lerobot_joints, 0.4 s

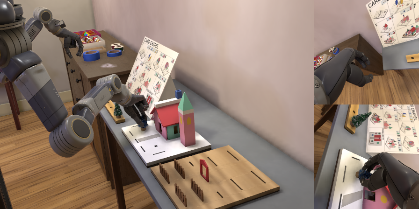R joints 47 37 -96 99 19 -53 -13, 480 -42 43, 38 -20 -90, 45 89 0, 21, tips 15 27 124, 24 64 126, 6 63 125, -10 41 61, -21 40 55. L joints 107 46 -61 120 48 -94 10, 333 471 223, 0 1 -100, -91 -42 0, 28, tips 15 -25 124, 24 -68 125, 6 -68 125, -10 -40 66, -21 -39 59. Torso joints 618. Base. Camera 136 -1258 635, 30 87 -39, 93 -36 -9
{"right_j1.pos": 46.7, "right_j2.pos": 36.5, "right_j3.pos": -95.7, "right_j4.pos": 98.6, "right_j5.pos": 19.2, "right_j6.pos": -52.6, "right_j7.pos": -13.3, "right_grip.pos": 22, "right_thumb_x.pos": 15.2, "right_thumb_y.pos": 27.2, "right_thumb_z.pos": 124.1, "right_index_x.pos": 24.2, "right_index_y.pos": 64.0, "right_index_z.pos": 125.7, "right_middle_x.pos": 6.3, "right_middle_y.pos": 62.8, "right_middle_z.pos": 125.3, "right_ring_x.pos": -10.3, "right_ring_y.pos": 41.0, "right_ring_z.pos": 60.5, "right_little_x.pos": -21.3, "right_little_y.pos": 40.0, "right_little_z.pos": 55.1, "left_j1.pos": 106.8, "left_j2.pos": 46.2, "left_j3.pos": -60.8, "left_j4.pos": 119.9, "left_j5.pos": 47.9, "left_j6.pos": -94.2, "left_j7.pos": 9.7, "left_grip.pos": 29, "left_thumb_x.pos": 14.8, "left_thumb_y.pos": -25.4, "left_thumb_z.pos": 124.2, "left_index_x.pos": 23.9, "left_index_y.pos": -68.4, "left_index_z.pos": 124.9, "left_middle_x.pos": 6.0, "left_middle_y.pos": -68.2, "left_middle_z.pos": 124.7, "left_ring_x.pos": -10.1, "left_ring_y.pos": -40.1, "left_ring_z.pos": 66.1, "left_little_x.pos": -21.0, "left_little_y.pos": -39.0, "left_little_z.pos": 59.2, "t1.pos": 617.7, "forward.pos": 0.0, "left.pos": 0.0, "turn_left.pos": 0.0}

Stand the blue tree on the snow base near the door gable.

{"right_j1.pos": 46.7, "right_j2.pos": 36.2, "right_j3.pos": -96.0, "right_j4.pos": 98.3, "right_j5.pos": 18.7, "right_j6.pos": -52.3, "right_j7.pos": -13.3, "right_grip.pos": 7, "right_thumb_x.pos": 15.8, "right_thumb_y.pos": 30.9, "right_thumb_z.pos": 123.4, "right_index_x.pos": 23.9, "right_index_y.pos": 61.8, "right_index_z.pos": 125.1, "right_middle_x.pos": 6.4, "right_middle_y.pos": 60.8, "right_middle_z.pos": 124.3, "right_ring_x.pos": -10.5, "right_ring_y.pos": 41.2, "right_ring_z.pos": 60.2, "right_little_x.pos": -20.3, "right_little_y.pos": 39.9, "right_little_z.pos": 55.9, "left_j1.pos": 106.8, "left_j2.pos": 46.2, "left_j3.pos": -60.8, "left_j4.pos": 119.8, "left_j5.pos": 47.9, "left_j6.pos": -94.2, "left_j7.pos": 9.7, "left_grip.pos": 29, "left_thumb_x.pos": 14.9, "left_thumb_y.pos": -26.1, "left_thumb_z.pos": 124.2, "left_index_x.pos": 23.8, "left_index_y.pos": -67.6, "left_index_z.pos": 124.9, "left_middle_x.pos": 6.0, "left_middle_y.pos": -67.6, "left_middle_z.pos": 124.7, "left_ring_x.pos": -10.2, "left_ring_y.pos": -40.1, "left_ring_z.pos": 65.9, "left_little_x.pos": -21.1, "left_little_y.pos": -39.1, "left_little_z.pos": 58.8, "t1.pos": 617.7, "forward.pos": 0.1, "left.pos": -0.1, "turn_left.pos": 0.0}
